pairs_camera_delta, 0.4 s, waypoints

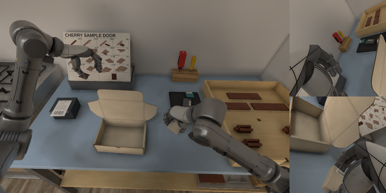R 135 138 638, 8 64 76, -73 -49 48, 50, tips 13 15 134, 25 81 135, 7 82 135, -11 82 131. L -225 -102 595, 13 62 77, -75 57 -33, 45, tips 14 -20 134, 25 -81 135, 6 -81 135, -11 -82 131. Base. Camera 671, 0 -71 -70

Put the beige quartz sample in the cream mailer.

R: position x=-141 y=-1 z=+2 rotation rx=-0.6 ry=-17.7 rz=-17.2 grip=-15 thumb thumb_x=+1 thumb_y=+19 thumb_z=-3 index index_x=-1 index_y=-10 index_z=-2 middle middle_x=+0 middle_y=-6 middle_z=-1 ring ring_x=+0 ring_y=-3 ring_z=+0 | L: position x=-1 y=+0 z=+2 rotation rx=+0.0 ry=-0.1 rz=+0.0 grip=-1 thumb thumb_x=+0 thumb_y=+0 thumb_z=+0 index index_x=+0 index_y=+0 index_z=+0 ring ring_x=+0 ring_y=+0 ring_z=+0 | base forward=+0 left=+0 turn_left=+0.0
